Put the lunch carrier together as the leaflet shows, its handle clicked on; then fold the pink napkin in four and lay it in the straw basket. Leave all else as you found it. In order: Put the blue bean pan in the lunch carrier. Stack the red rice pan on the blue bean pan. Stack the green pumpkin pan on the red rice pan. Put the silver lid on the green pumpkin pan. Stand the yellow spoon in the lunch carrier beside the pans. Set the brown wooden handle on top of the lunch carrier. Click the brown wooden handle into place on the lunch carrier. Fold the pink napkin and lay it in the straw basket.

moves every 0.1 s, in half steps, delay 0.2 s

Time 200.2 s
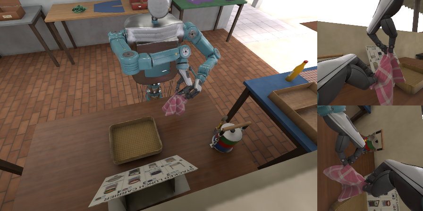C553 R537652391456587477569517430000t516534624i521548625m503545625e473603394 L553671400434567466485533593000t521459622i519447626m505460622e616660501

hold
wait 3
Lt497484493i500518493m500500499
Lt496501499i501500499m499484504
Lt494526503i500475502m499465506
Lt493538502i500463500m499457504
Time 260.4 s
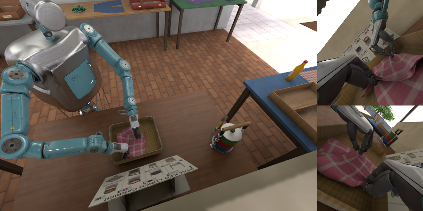C553 R457710323500600500599500514000t516534624i522548625m502546625e367638303 L474708349519585451470553579000t515464626i521449626m504449626e442660459

Li498521490
hold
hold
R508500502 L510500502
R518500503 L518500503
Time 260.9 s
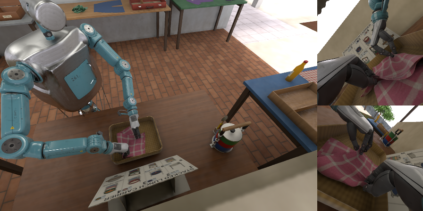C553 R457710323500600500599500514000t516534624i522548625m502546625e367638303 L474708349519585451470553579000t515463626i521449626m504448626e442660459

R526500505 L524500505
R528500507e526500509 L528500507
R530500507e529500511 L530498507
R530502507e527502513 L530500507
R526500507 L526500505
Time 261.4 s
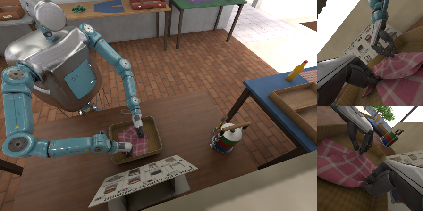C553 R462710324500600500599500514000t516534624i522548625m502546625e371639305 L480708350519585451470553579000t515463626i521449626m504448626e444658458

R520500505 L522500505
R512500501
L504500500
hold
hold
